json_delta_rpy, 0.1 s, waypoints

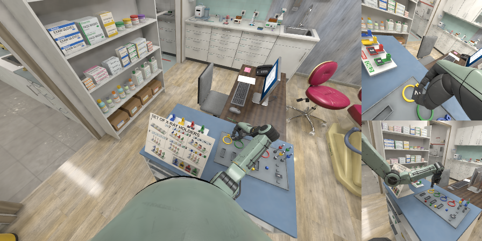R 595 -354 107, 0 20 -98, 100 -2 0, 8, tips 19 36 149, 22 72 151, 8 54 76, -13 51 68. Base. Camera 107 1 852, 64 2 -77, 3 -100 0

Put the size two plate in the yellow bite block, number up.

{"arm": {"position": {"x": 30.5, "y": 47.1, "z": 7.0}, "rotation": {"roll": 1.9, "pitch": 0.8, "yaw": 14.7}, "grip": 0.00, "thumb": {"thumb_x": 2.3, "thumb_y": 16.0, "thumb_z": -4.1}, "index": {"index_x": 1.8, "index_y": -16.2, "index_z": -5.3}, "middle": {"middle_x": 0.0, "middle_y": 0.1, "middle_z": 0.0}, "ring": {"ring_x": 0.0, "ring_y": 0.1, "ring_z": 0.0}}, "base": {"forward": -0.3, "left": 0.0, "turn_left": 0.1}}
